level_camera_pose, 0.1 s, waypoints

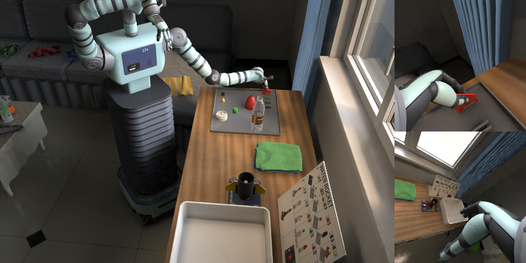R -150 598 1300, 0 100 0, 54 0 -84, 81, tips 13 -10 103, 18 89 104, 3 90 105. L 430 1192 1879, 40 91 -5, -12 0 -99, 0, tips 13 -33 105, 17 -45 105, 4 -46 106. Base. Camera 1242, -1 63 77, 100 2 0
R462649575500600500554500416081t500500500i500500500m500500500 L607798720540591495488500401000t500500500i500500500m500500500 B500500500

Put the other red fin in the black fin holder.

R463649575500600500554500416081 L607793719540592492481500402000t500491497i501503498m499501498
